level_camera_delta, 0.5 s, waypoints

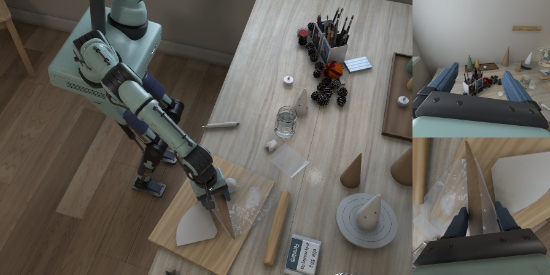R 11 1370 754, 23 97 -1, -92 22 -33, 58. L 136 1049 1546, 87 8 -49, -50 16 -85, 94. Camera 1435, -1 81 58, 100 2 0

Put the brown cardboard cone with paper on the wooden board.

R498521499500500500514 L500500500
